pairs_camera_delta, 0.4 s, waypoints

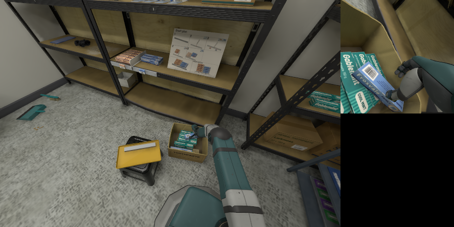R 237 181 1109, 18 56 81, -18 -79 59, 52, tips 15 14 124, 21 80 125, 4 81 125. Base. Head 35 49. Camera 1128, 0 -66 -75

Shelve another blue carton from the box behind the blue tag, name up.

position x=+2 y=+33 z=+33 rotation rx=-2.5 ry=+0.0 rz=+0.0 grip=-8 thumb thumb_x=+0 thumb_y=+4 thumb_z=+0 index index_x=+0 index_y=-2 index_z=+0 middle middle_x=+0 middle_y=-3 middle_z=+0 | head pan=-0.1 tilt=+0.0
